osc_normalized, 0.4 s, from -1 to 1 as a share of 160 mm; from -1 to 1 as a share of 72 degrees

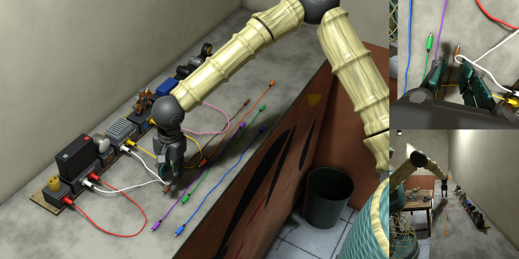R 692 -152 1071, 0 0 -100, 99 -15 0, 33. Base. Camera 289 648 2053, 28 -68 -67, -92 -38 0

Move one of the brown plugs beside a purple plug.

[-0.006, 0.008, -0.028, 0.000, 0.000, 0.007, 0.64, 0.000, 0.000, 0.000]
